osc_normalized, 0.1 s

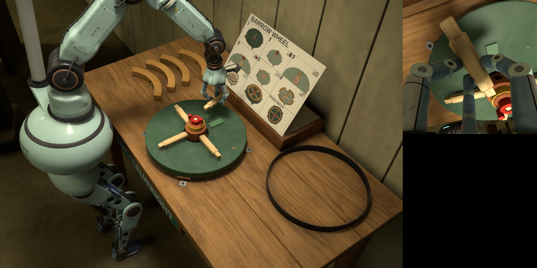R 459 -201 133, 3 -5 -100, -72 -69 1, 26, tips 0 -19 146, 22 13 147, -16 7 145. Base. Camera -242 -1194 1207, 37 58 -73, 84 -54 0

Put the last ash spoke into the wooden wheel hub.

[-0.003, -0.075, -0.071, 0.002, 0.003, -0.107, 0.85, 0.000, 0.000, 0.000, 0.000, 0.000, 0.000, 0.002, 0.009, 0.000, 0.000, 0.000, 0.000]
